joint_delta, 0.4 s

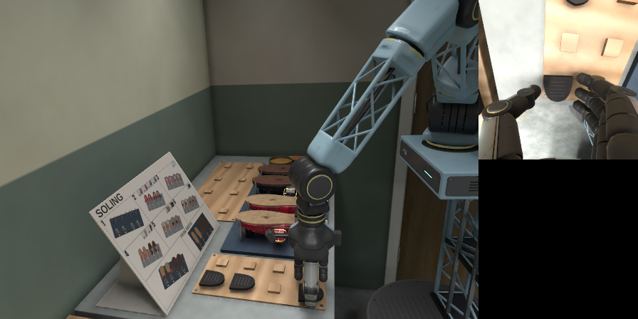R joints -65 46 -28 106 32 37 112, 529 434 29, 0 -3 -100, -9 -100 3, 65, tips 0 -45 176, 30 42 178, 0 43 178, -30 43 178. Torso joints 488. Camera 593 1146 604, 12 -94 -33, -99 -10 -6

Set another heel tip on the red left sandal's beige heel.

R504510508499506489496486t500513498i500493499m500493499r500493499
